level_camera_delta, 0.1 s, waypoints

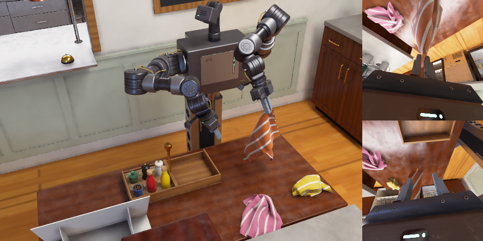R 109 1019 1348, 37 91 21, -49 0 87, 50. L 339 911 1356, 34 91 -25, 60 0 80, 9. Base. Camera 1272, -3 57 82, 100 4 0

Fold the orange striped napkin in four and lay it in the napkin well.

R501499501500500500500 L499500500500500500491 B500500501
